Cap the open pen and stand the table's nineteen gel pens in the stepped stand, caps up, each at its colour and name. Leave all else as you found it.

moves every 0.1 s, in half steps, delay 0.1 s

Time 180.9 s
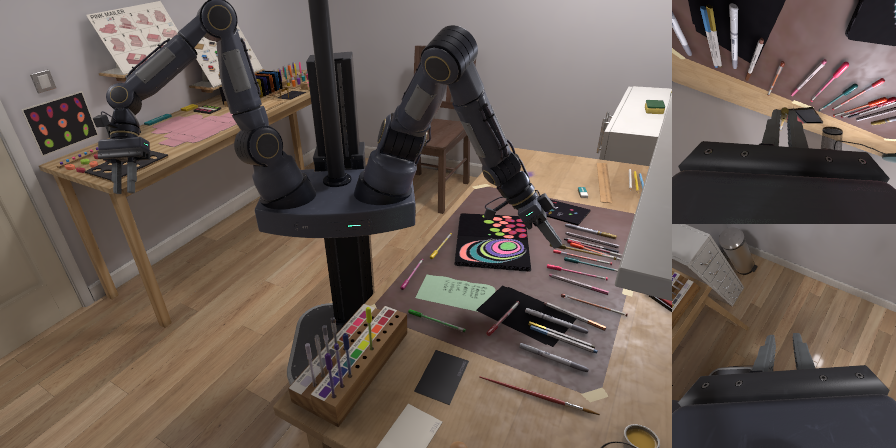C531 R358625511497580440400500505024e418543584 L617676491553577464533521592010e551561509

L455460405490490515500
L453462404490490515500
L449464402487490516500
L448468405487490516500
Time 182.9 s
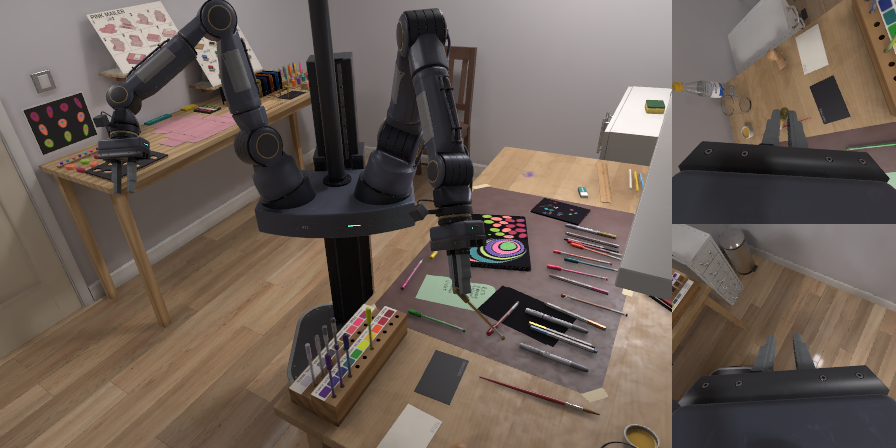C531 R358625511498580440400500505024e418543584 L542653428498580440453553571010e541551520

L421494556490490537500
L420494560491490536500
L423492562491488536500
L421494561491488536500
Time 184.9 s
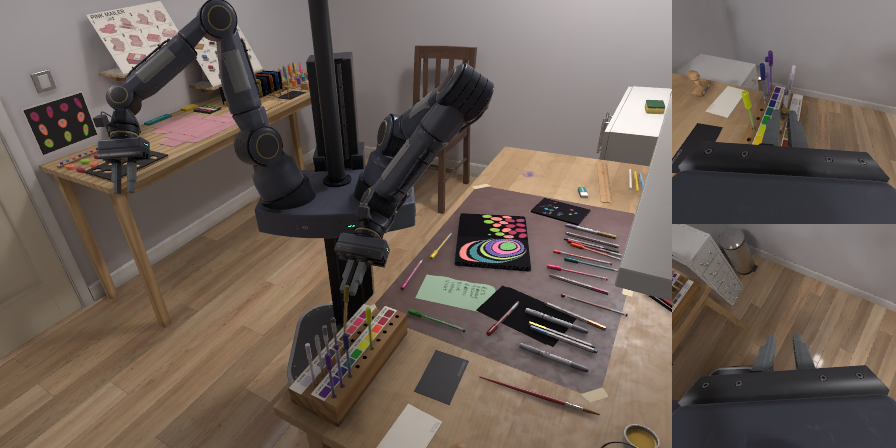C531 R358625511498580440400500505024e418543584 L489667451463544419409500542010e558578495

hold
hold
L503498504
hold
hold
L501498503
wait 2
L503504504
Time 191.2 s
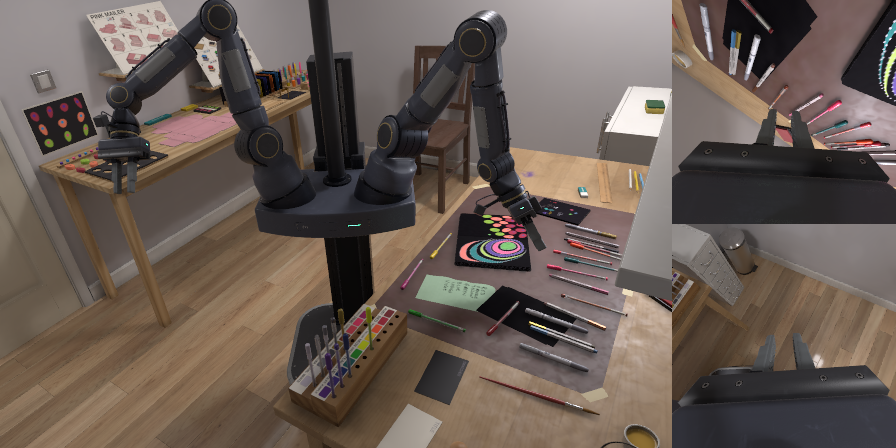C531 R358625511498580440400500505024e418542584 L612682499542578454524540589020e574559527

L568536564522516471500
L565538556522516471500
L562540550522518471500
L558540544520516474500
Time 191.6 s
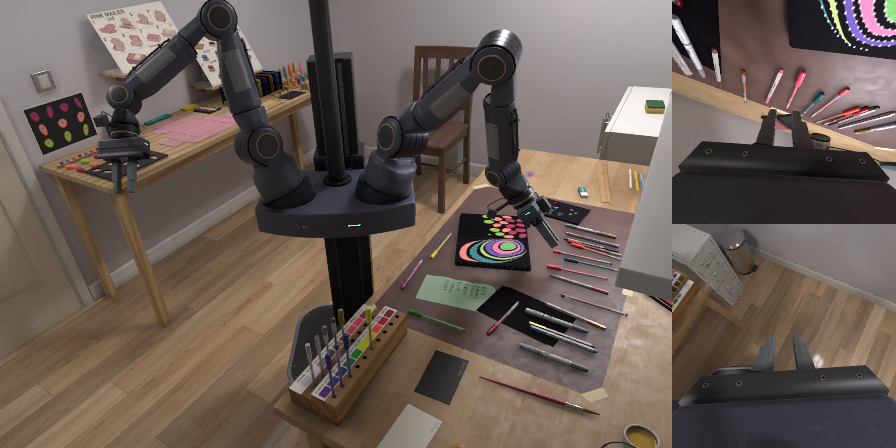C531 R358625511498580440400500505024e418543584 L626689511553575460541519589020e582570518

L551536533517514480500
L542530524511508488500
L528520516505504494500
L513508509
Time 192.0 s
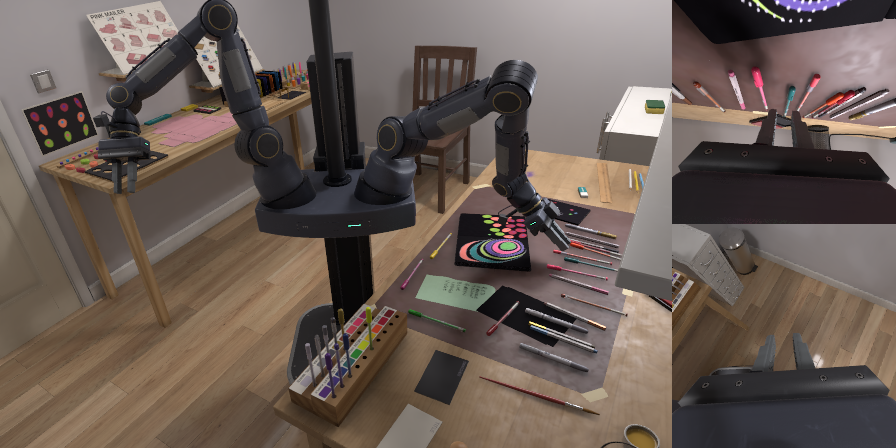C531 R359625511497580440400500505024e418543584 L636696518559571463551502586020e588584511

L503500504501500498500
hold
L497500501
hold
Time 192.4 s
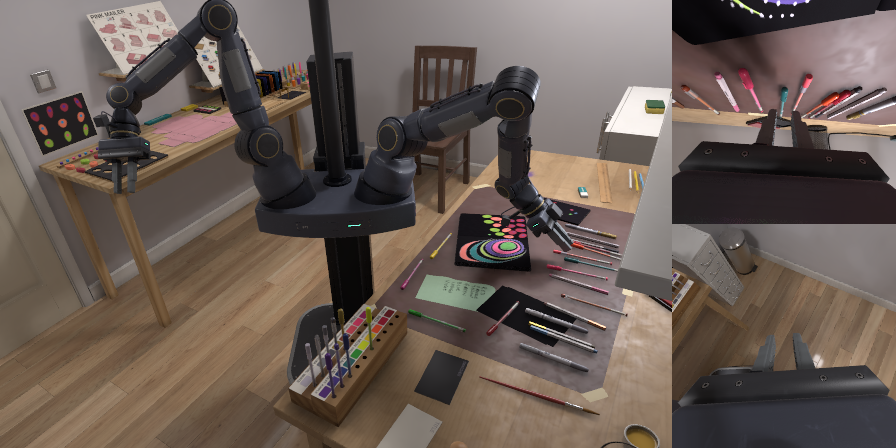C531 R358625511497580440400500505024e418543584 L639698520561571463552500585020e589586511

L503506499500500500496
L507518495
L510528494
L510532494
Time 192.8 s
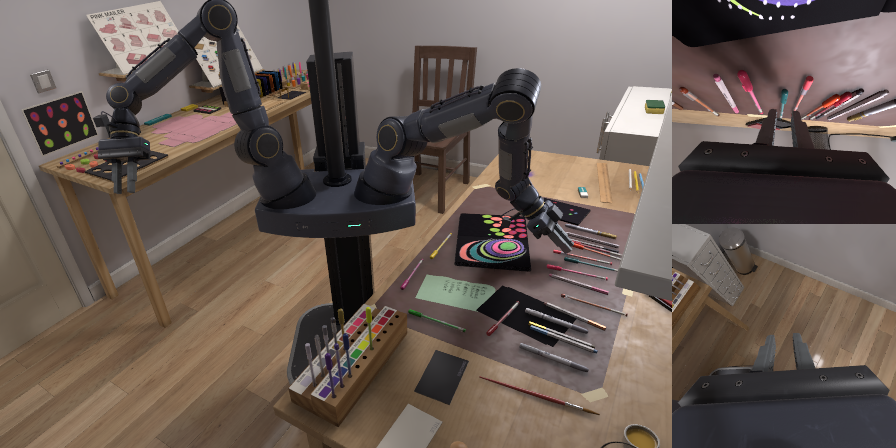C531 R358625511497580440400500505024e418543584 L640700519561571463552499585020e589588510

L505532496
L501524498498500499500
L499516502
hold
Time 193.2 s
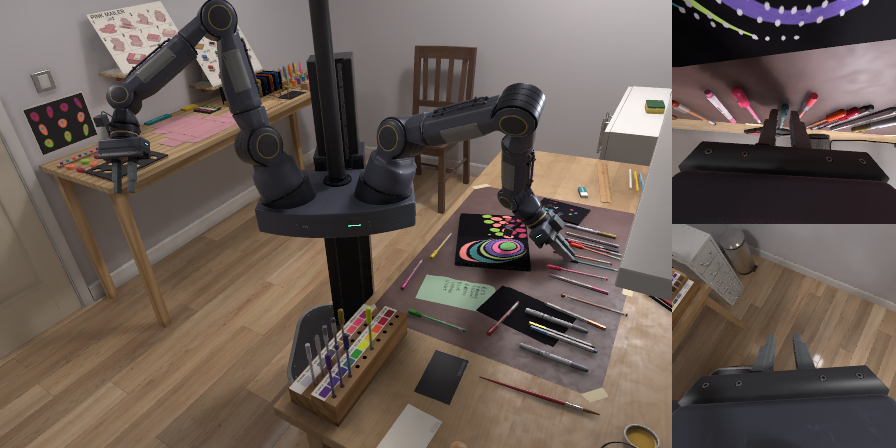C531 R359625511497580440400500505024e418543584 L641707518561570463552500585016e591595508

hold
hold
L500498500500500500484
Le503496506
hold
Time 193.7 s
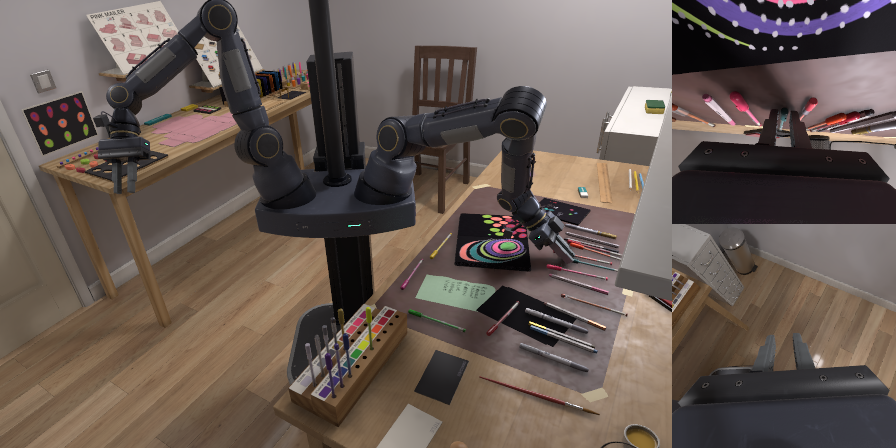C531 R358625511497580440400500505024e418543584 L641707518561570463552500585016e592596507

hold
L499500502
hold
L499494502
L499486502
L499470502
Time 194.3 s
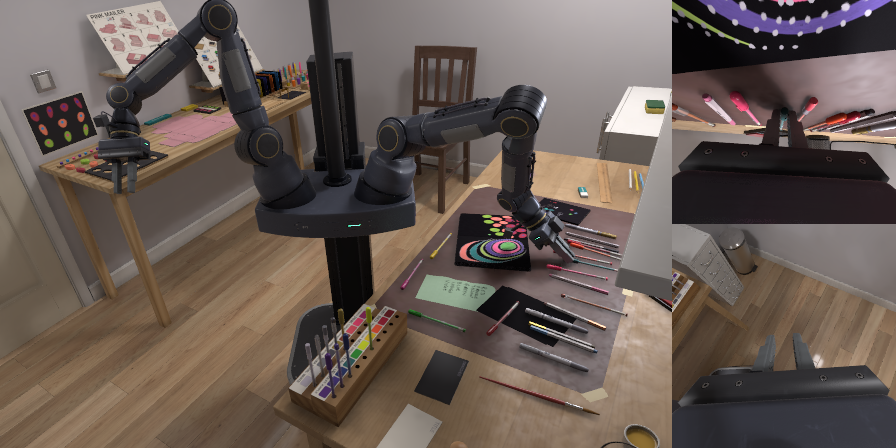C531 R359625511497580440400500505024e418543584 L641707518561570463552500585010e592596508

L499454502
L499456502
L499476502
hold
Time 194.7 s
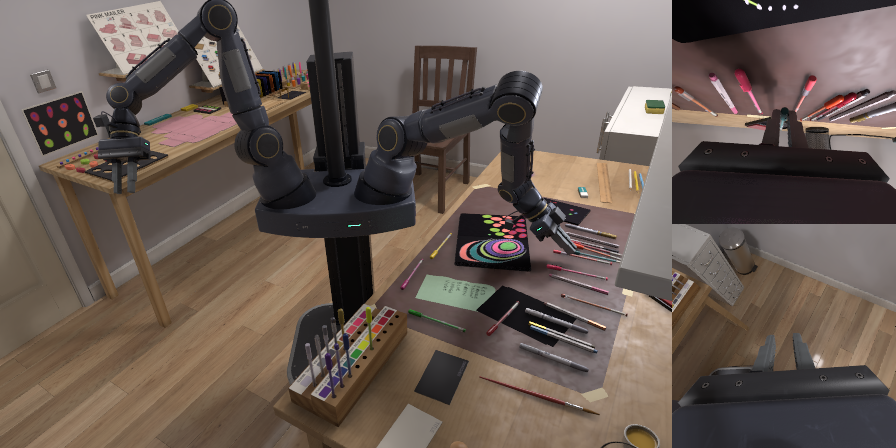C531 R358625511497580440400500505024e418542584 L641700518561570463552500585010e590588510

L500498500
L500498500
hold
hold
L485478490506498510500
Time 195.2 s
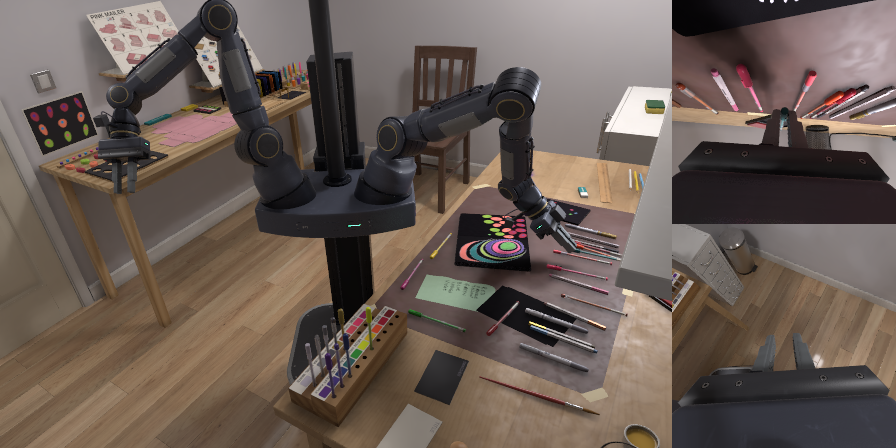C531 R358625511497580440400500505024e418543584 L641699518561570463552500585010e589587511

L468454479513496518500
L453432469519492524500
L444424464524490528500
L441424463525490531500
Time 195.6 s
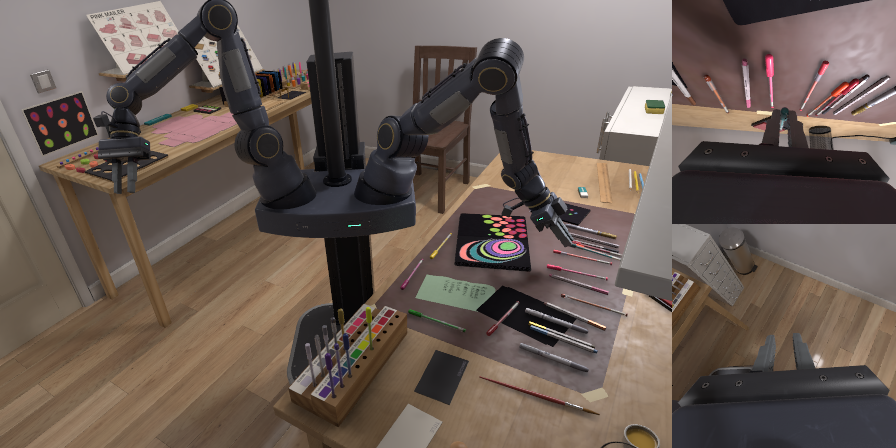C531 R358625511497580440400500505024e418542584 L634689513552581473549498587010e580572515

L438426459525488531500
L433428456523488530500
L428432452522486532500
L424440447522484532500
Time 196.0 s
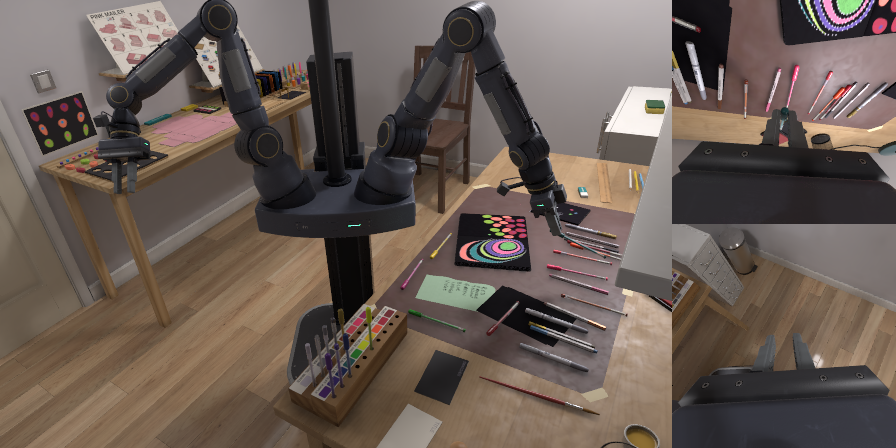C531 R358625511497580440400500505024e418543584 L622675505537592490543493590010e568553532

L416444441521484533500
L412452439519484532500
L410460438518482534500
L406468433517482533500e489516452
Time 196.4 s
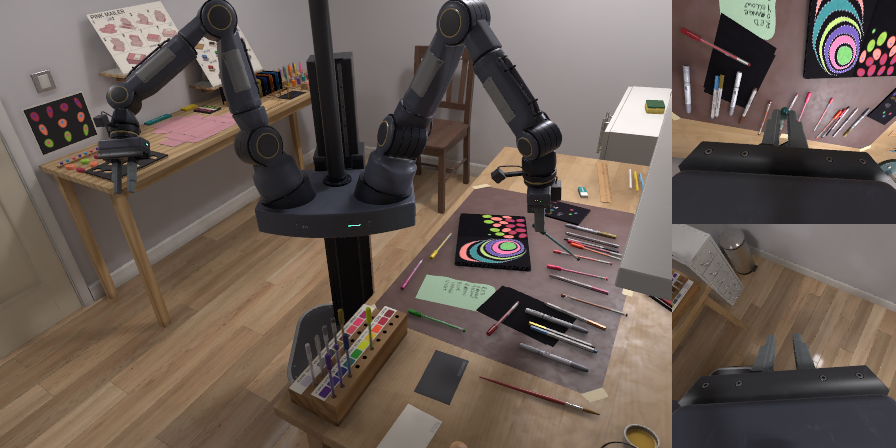C531 R358625511497580440400500505024e418543584 L603663492512599508534488593010e566551536

L402474429514480534500
L403482430512480533500
L403486432510480532500
L401490431508480533500
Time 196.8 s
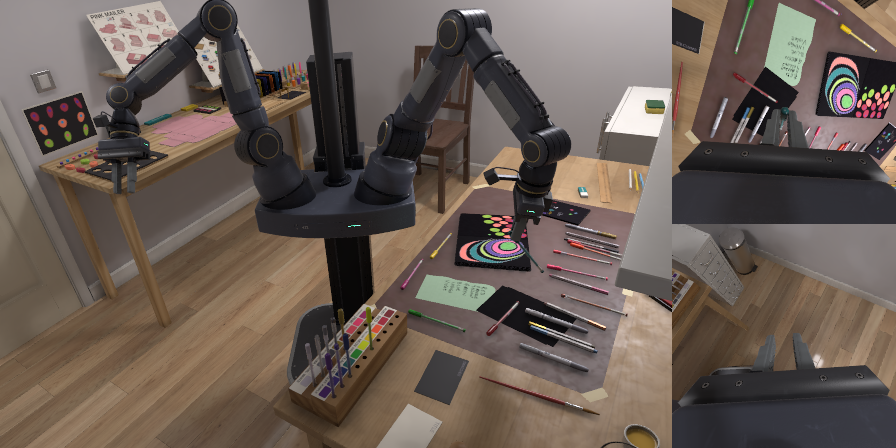C531 R358625511497580440400500505024e418543584 L583658477486597518524485596010e564555525

L402490429505480534500
L402490429502480535500
L402490429500480534500
L402488429498482535500
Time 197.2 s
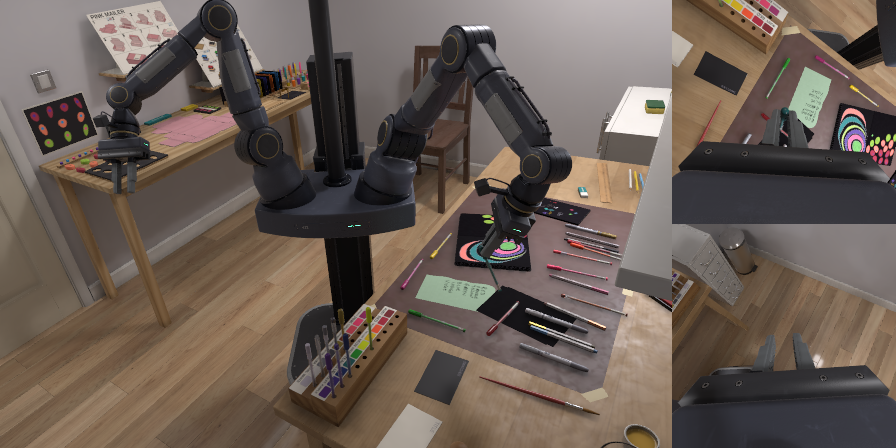C531 R358625511497580440400500505024e418543584 L562656461461590518513486598010e563561515

L398488427497482537500
L399488425494482537500
L401490426492482537500e497532462
L402492429492482537500e496534464
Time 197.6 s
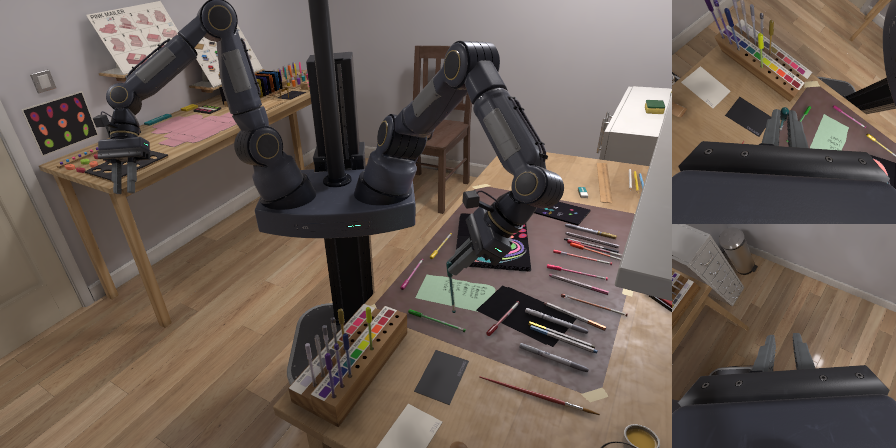C531 R358625511497580440400500505024e418543584 L543654448440579511505489599010e564568507

L400498432491484536500e498538465
L397508438490486537500e499546463
L395518446488488537500
L406530460490490533500
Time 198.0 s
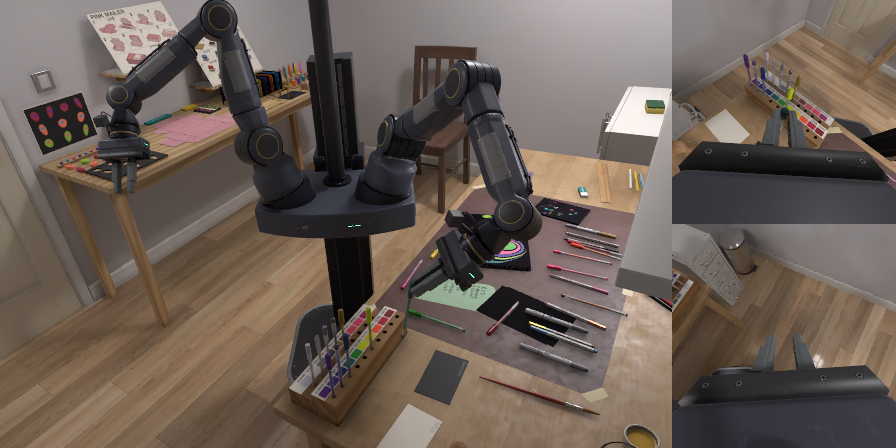C531 R358625511497580440400500505024e418543584 L522653433420561500496495600010e563576499

L419536474491492527500
L441534488494494515500
L464524495
L479514501
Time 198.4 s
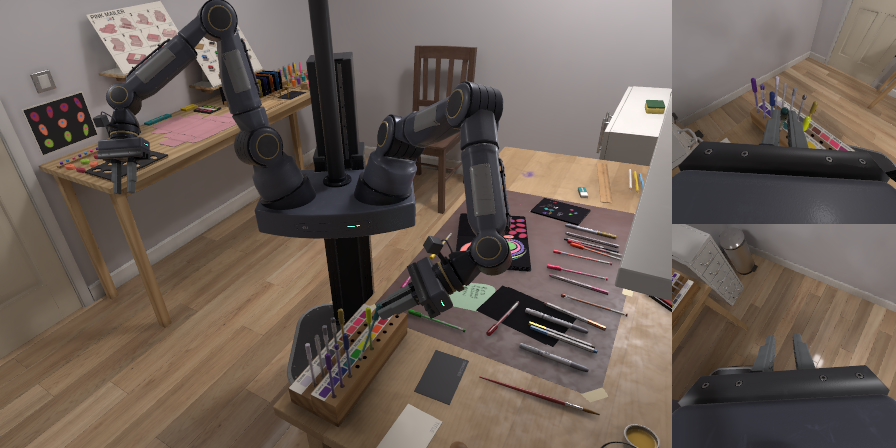C531 R358625511497580440400500505024e419543584 L504660426411544492491500600010e563586493

L488508501
hold
L499500502
hold
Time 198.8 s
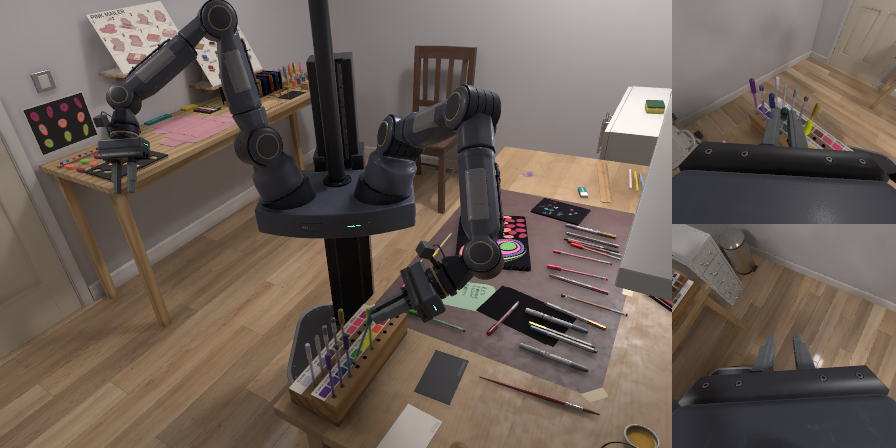C531 R358625511497580440400500505024e419543584 L502662426411544492491500600010e562587491

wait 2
L506506501
L511512501
L511512501
L506508501
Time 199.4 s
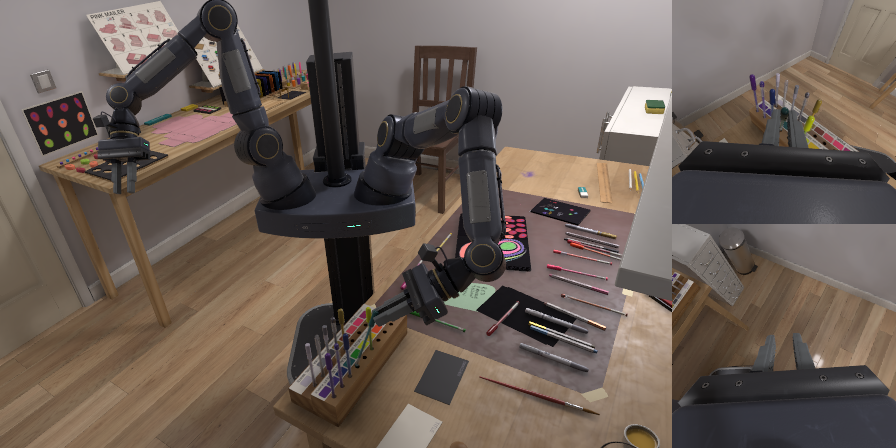C531 R358625511498580440400500505024e419543584 L503664426411544492491500600010e562588491

L502506501
L497504501500500496500
L487500500502500488500
L478498500502500479500
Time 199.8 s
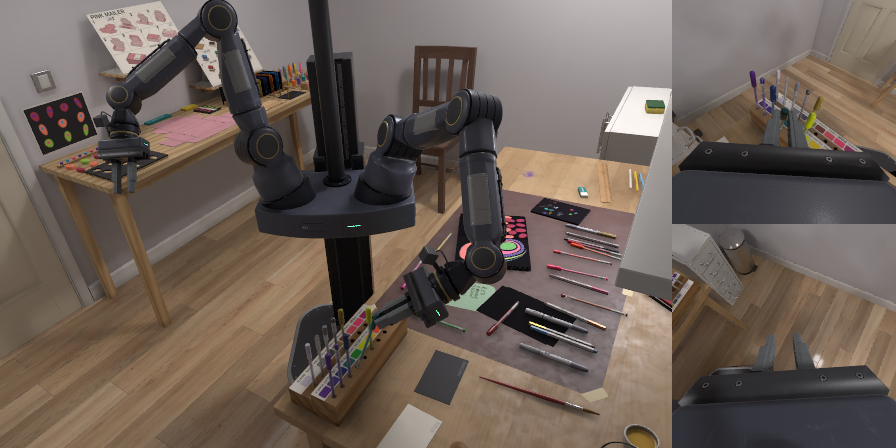C531 R358625511497580440400500505024e419543584 L503665426412546492491500600010e562589491

L469500500501500471500
L466502500503500468500
L467508499502500470500
L471514499502500474500
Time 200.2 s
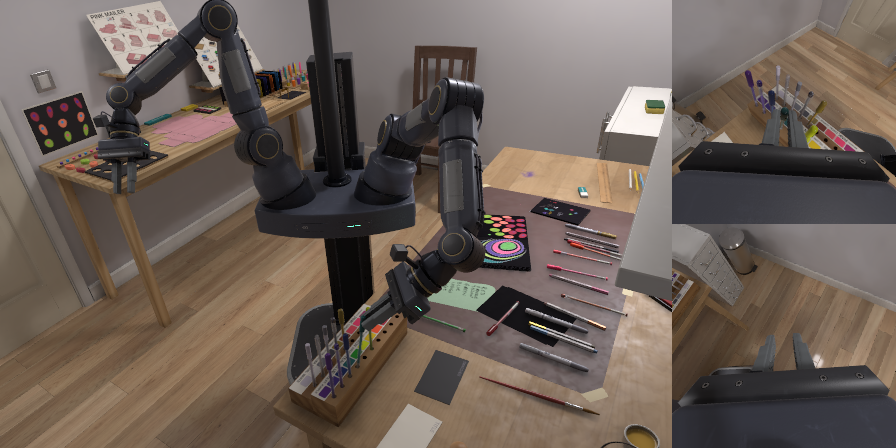C531 R358625511497580440400500505024e419543584 L497665425421561493491500600010e553582491

L479518501503500481500
L490518502501500489500
L496514503
L499508502
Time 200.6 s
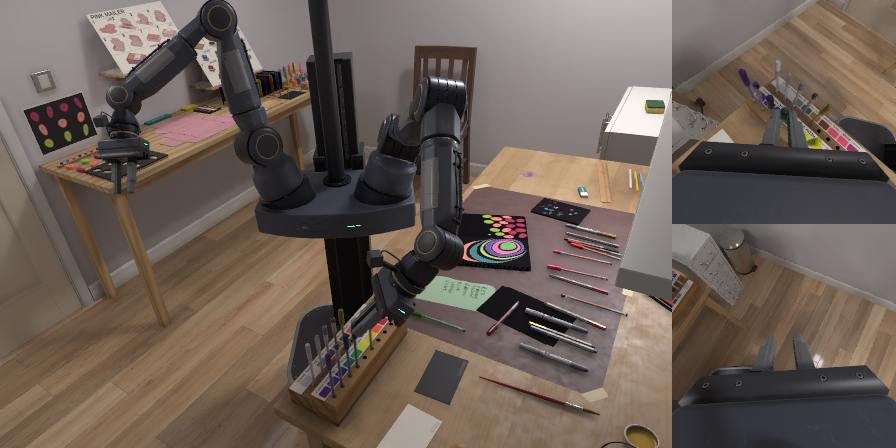C531 R358625511498580440400500505024e419543584 L493670425431572494491500600010e545580490

hold
hold
L501500503500500500510
hold
hold
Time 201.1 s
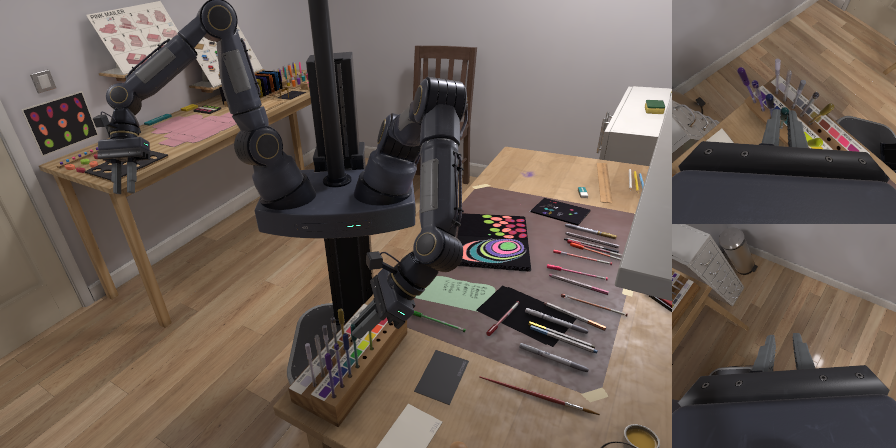C531 R358625511498580440400500505024e418543584 L493670425431572494491500600010e545581490

hold
L505496503
L525480504e503488506
L548462507499502497500
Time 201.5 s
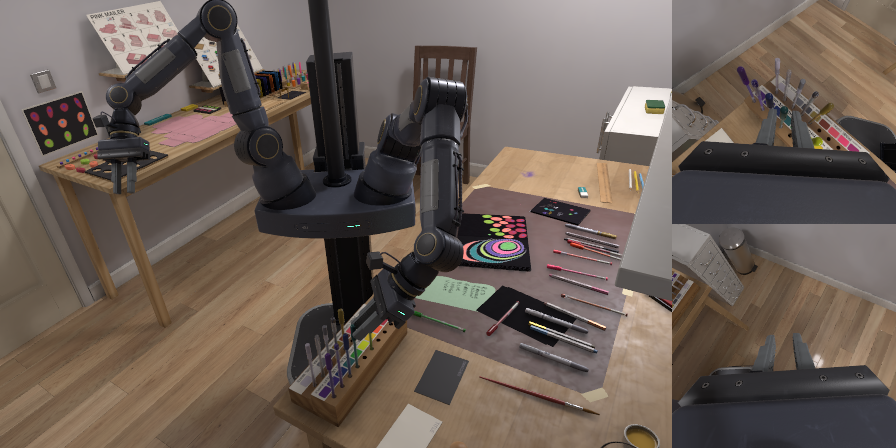C531 R358625511498580440400500505024e419543584 L493670425431572494491499600020e545581490

L570452521497504487500
L580460537494508477500
L568480555491512469500
L549508570491514466500
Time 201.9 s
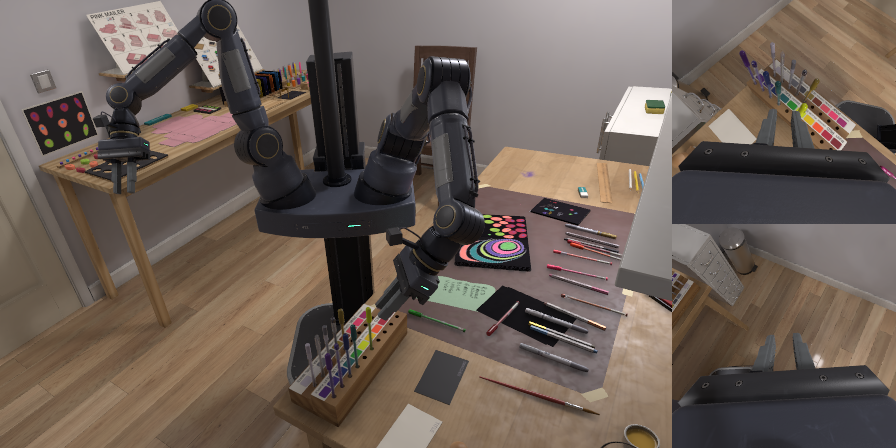C531 R358625511498580440400500505024e418543584 L508662430439579494495503600020e548572497

L529526574492514464500
L518534570492512464500
L513534563492512464500
L514534557492512464500
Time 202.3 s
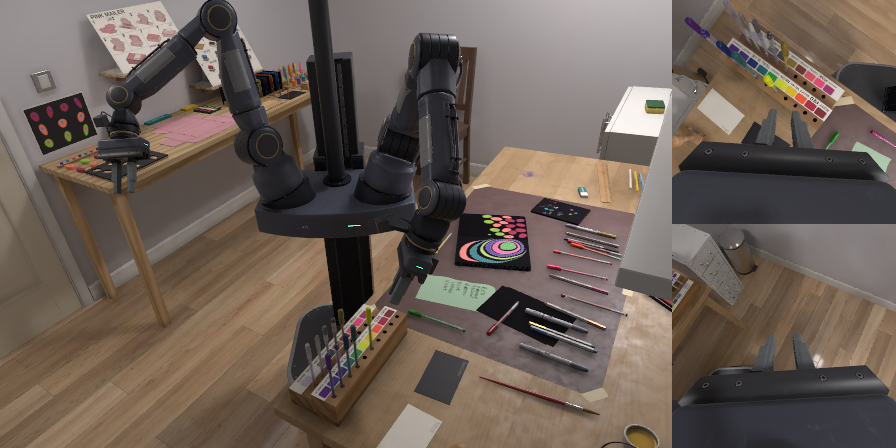C531 R358625511497580440400500505024e418543584 L513666443458590494504509599020e544562506

L513532554490514463500e442476524
L513532549492514464500
L513532545492512464500
L515532541492512464500
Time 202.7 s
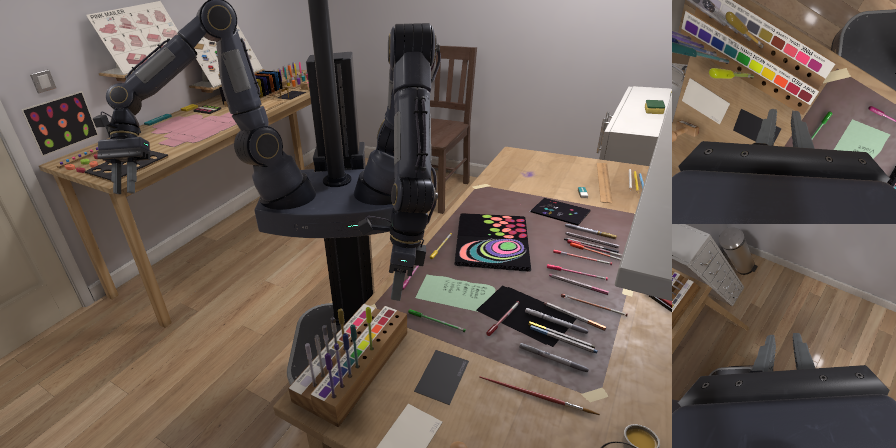C531 R358625511497580440400500505024e418543584 L516673454482598490517513598020e534557511

L513532540492512464500
L514530539492512464500
L513530536492512464500
L515530532491512466500
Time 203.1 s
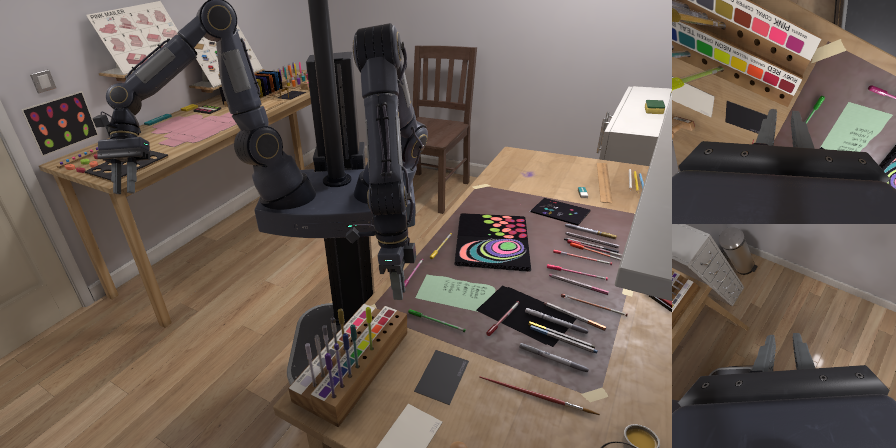C531 R358625511497580440400500505024e418543584 L519681463509598484530513594020e517557514

L516530531491512466500
L514528530492512464500
L514528530490512463500
L515528528491512466500
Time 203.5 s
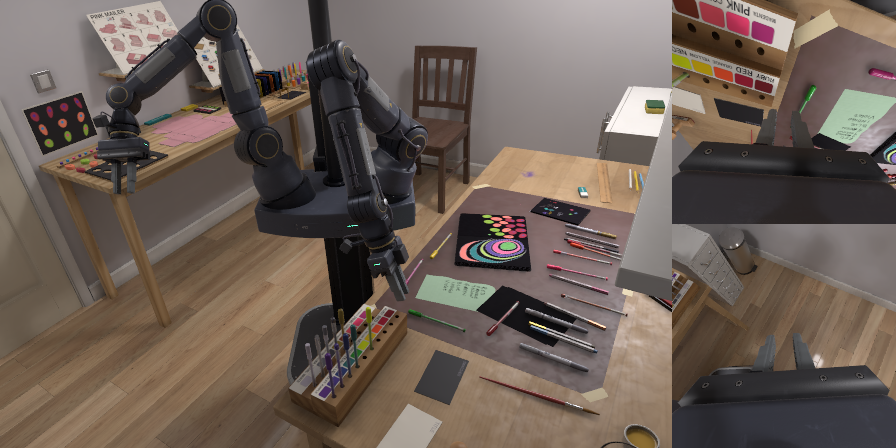C531 R358625511497580440400500505024e418543584 L521687469532592476541510590020e492564519

L516528526492514464500
L514526525492512464500
L513524523490512468500
L512522520492510471500
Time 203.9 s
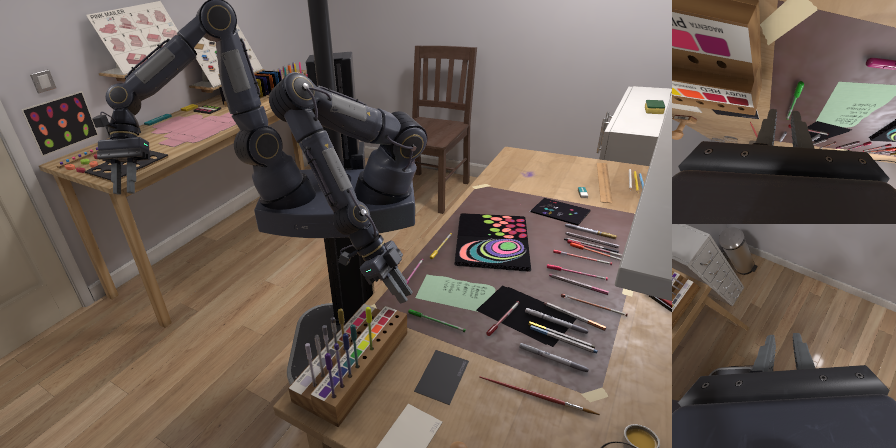C531 R358625511498580440400500505024e418543584 L524693474551579466552504586020e467582530

L513522518495506479500
L511522517497504489500
L509514514
hold
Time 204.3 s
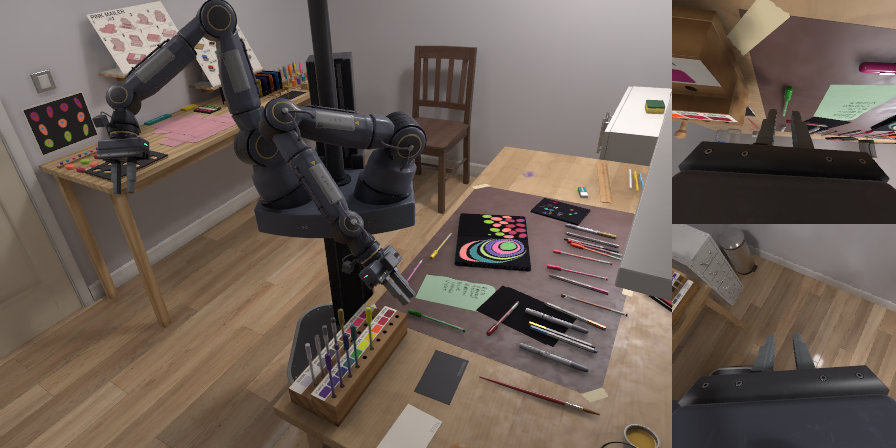C531 R358625511498580440400500505024e418543584 L526698478559570460556500583020e456599540

hold
hold
L508512497500500500496
L515526497
L515534497
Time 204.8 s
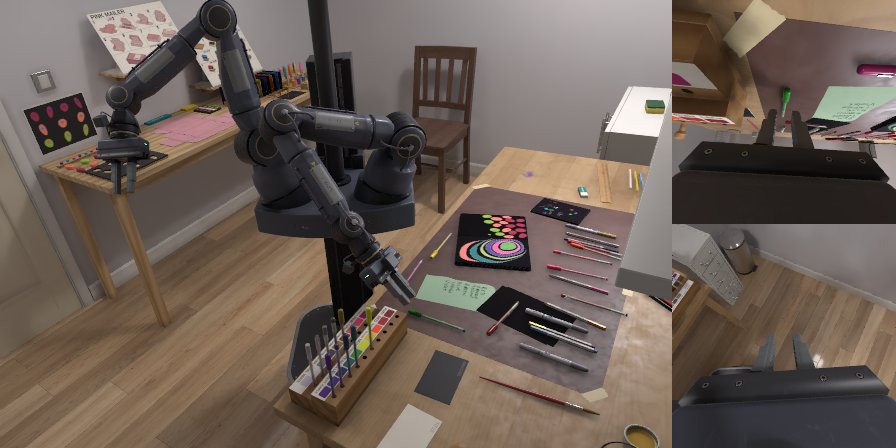C531 R358625511498580440400500505024e418543584 L527699478559570460556500583020e455600539

L511534497
L507530499
L504522500502500501500
hold
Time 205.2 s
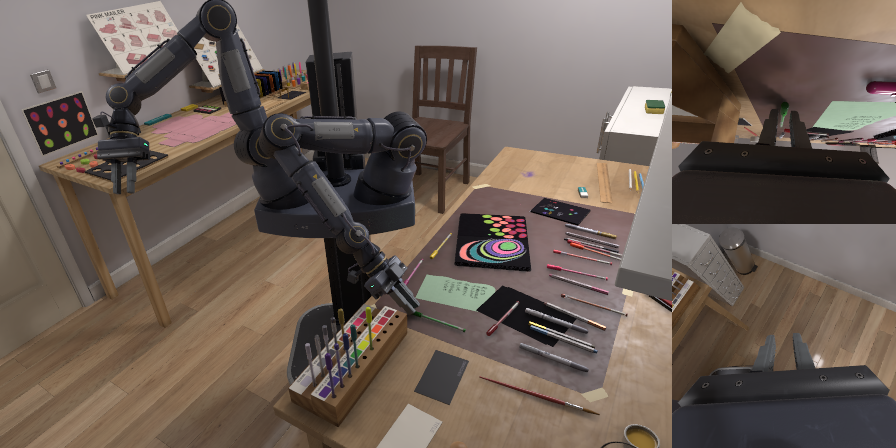C531 R358625511498580440400500505024e418543584 L529706477559570461556500583016e454608536

L502502501
hold
L502500501500500500484
hold
hold
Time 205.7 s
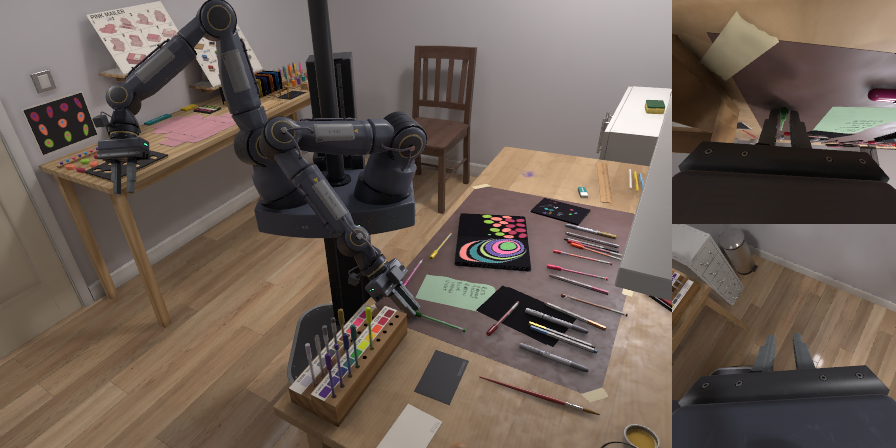C531 R358625511498580440400500505024e418543584 L529707477559571461556499583016e455609535

hold
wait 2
L501494503
L501484503
L502470501
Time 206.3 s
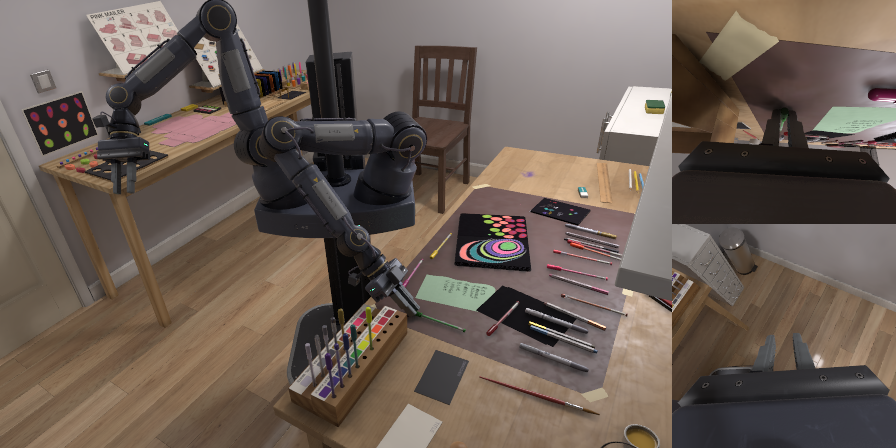C531 R358625511498580440400500505024e418543584 L529707477559571461556499583010e455608535

L502456501
L502458501
L502476501
hold
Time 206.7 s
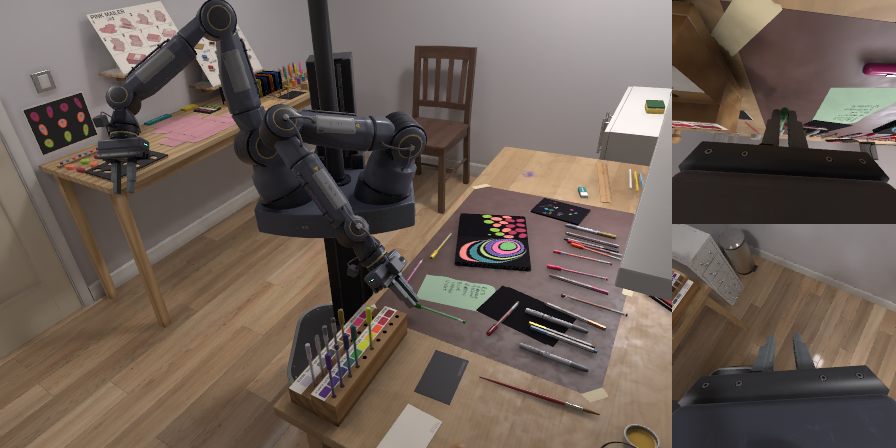C531 R358625511498580440400500505024e418543584 L529700477559571461556499583010e456601536

hold
hold
hold
L497486496503498511500
L496470491508498520500
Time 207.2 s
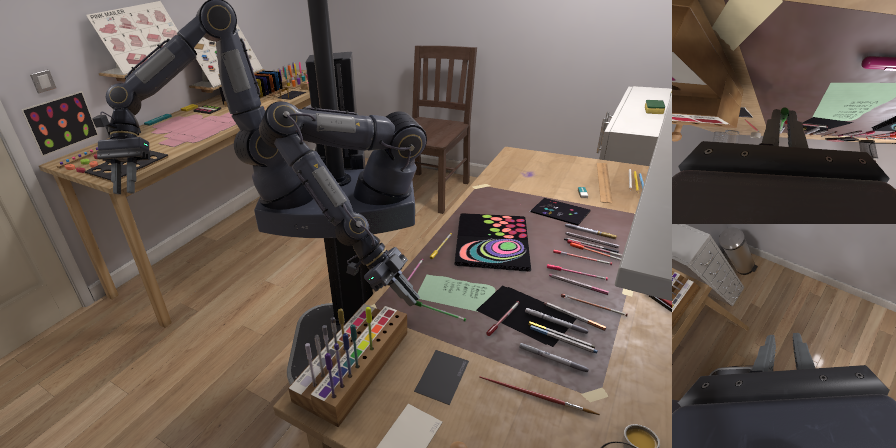C531 R358625511498580440400500505024e418543584 L529699477559571461556499583010e456600536

L497458485512496529500
L496454482515496532500
L494452481516494535500e638374445
L493450478516496535500e649390460
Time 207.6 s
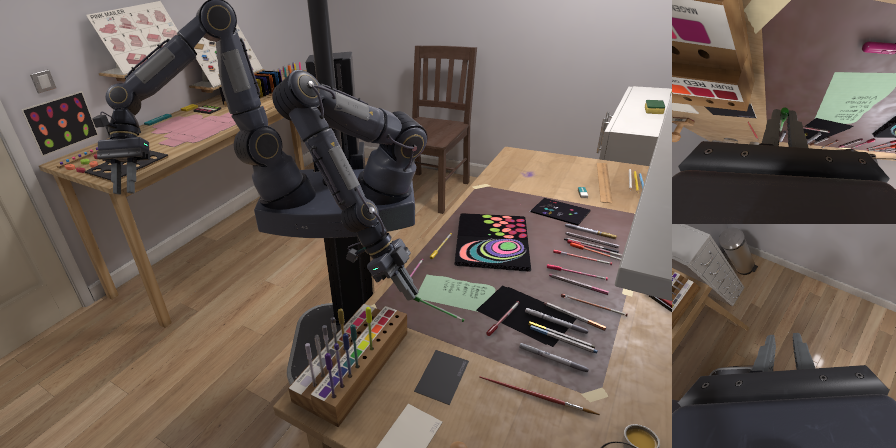C531 R358625511498580440400500505024e418543584 L528691474545584469553502585010e474577525

L492448476516496538500e661406471
L492448476516496538500e663426481
L493450474516494538500
L494450472515494537500
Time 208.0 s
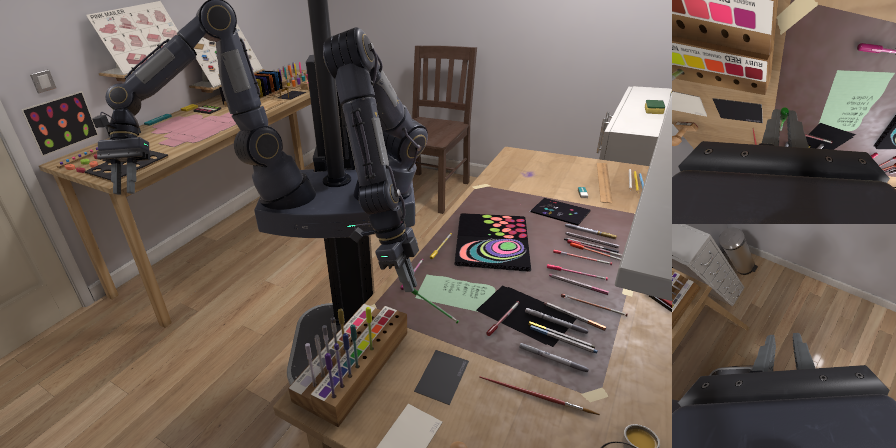C531 R358626511498580440400501505024e418543584 L526681469523595481549506587010e506557519

L492452471516496535500
L491452470516496535500
L492454467516494538500
L493456465516494538500
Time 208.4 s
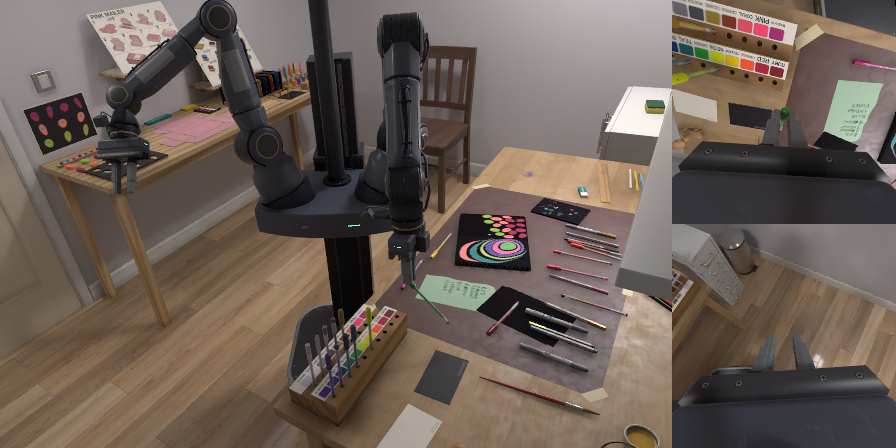C531 R358625511498580440400500505024e418543584 L524671462498600493544507589010e531553517

L494458463516496538500
L492462462515496537500
L493466458515496537500
L494468454515496537500
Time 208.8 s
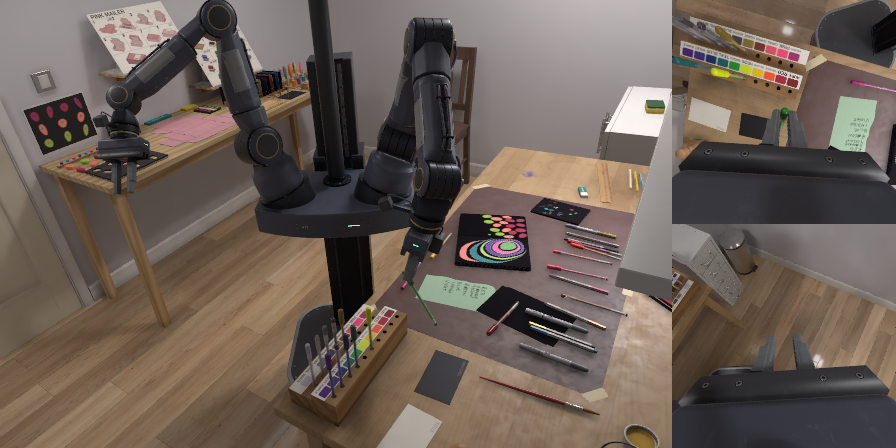C531 R358625511498580440400500505024e418542584 L523662454472596504539508592010e544556513

L494474454516494535500
L496478451517494536500
L494484450517496536500e520564443
L494486447516496538500e519572442
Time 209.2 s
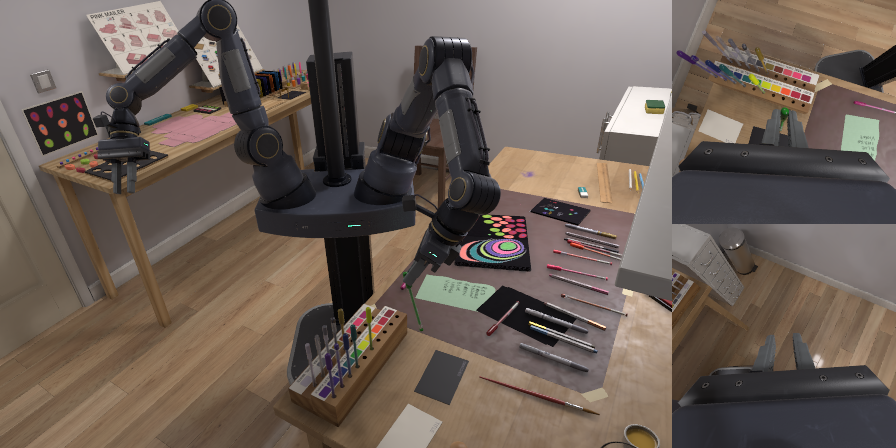C531 R358625511498580440400500505024e418542584 L521656444448584513534507594010e551566503

L486490448515494537500
L481496450515494537500
L471504456516494535500
L462512465516494535500
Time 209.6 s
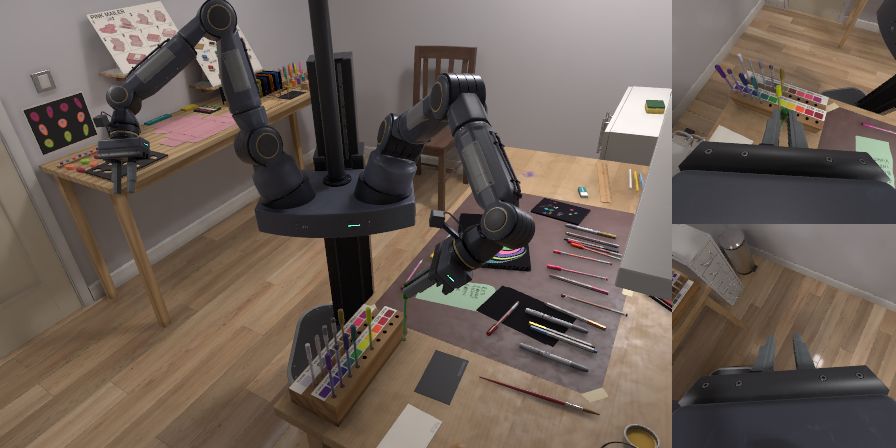C531 R358625511498580440400500505024e418542584 L519654433427565520529504596010e555582492

L456520480513496531500
L456526493510496525500
L461524502506498514500
L472520506
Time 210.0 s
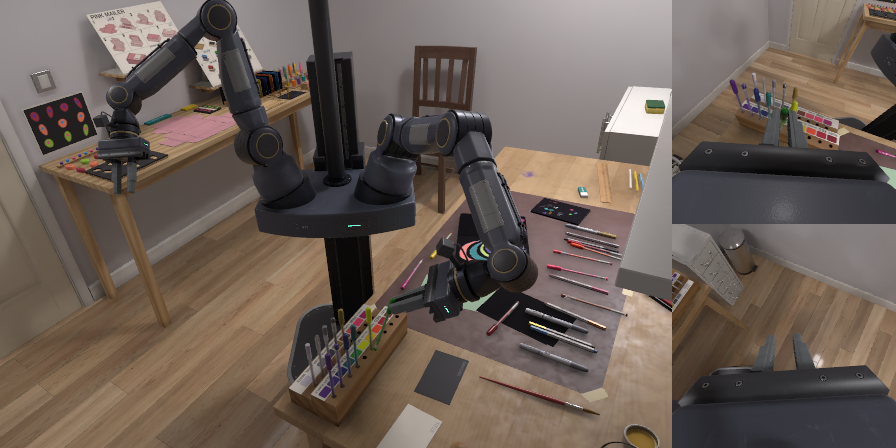C531 R358625511498580440400500505024e418542584 L510659427414545523526500597010e556598485

L481512506
L488506505
L495502504
hold
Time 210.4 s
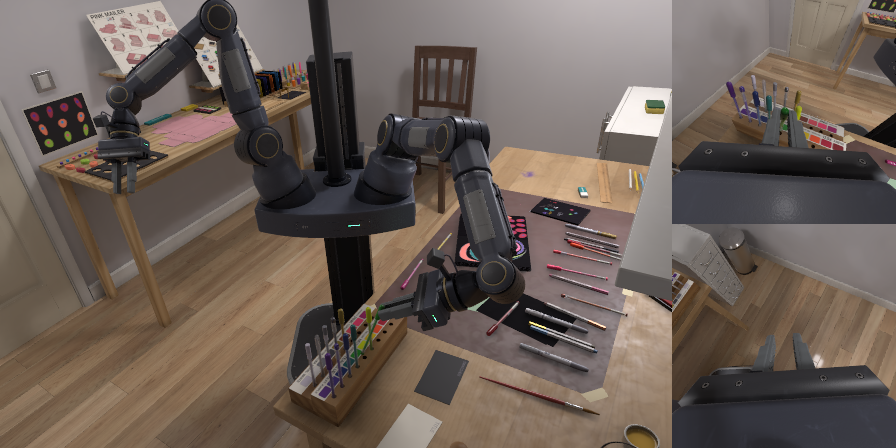C531 R358625511498580440400500505024e418542584 L506662428413543523526500597010e555599484

hold
L505504498
L508510497
L510512498
